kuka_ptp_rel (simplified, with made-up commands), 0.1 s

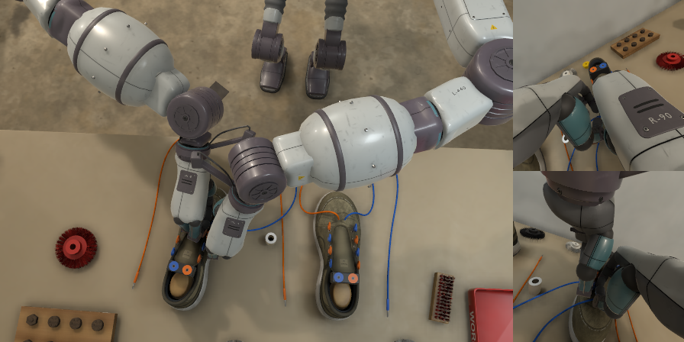R joints 143 47 -106 112 -132 66 -88, 847 -139 74, 25 12 -96, 96 -19 22, 0, tips 24 48 133, 28 64 136, 9 56 80. L joints 137 21 -93 86 80 -71 69, 848 -104 78, -22 -19 -96, -98 5 21, 4, tips 24 -41 134, 27 -76 136, 8 -54 92. Torso joints 242. Base. Camera 980 5 1023, -27 -6 -96, -16 99 -1

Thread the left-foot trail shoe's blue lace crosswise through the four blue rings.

R: PTP_REL {A1 0.02, A2 0.15, A3 -0.19, A4 0.15, A5 -0.17, A6 -0.20, A7 -0.57}
R: GRIP(0.3)
L: PTP_REL {A1 0.62, A2 0.18, A3 -0.59, A4 -0.25, A5 0.77, A6 0.38, A7 -0.43}
L: GRIP(3.5)
SET_torso({t1 1.0})
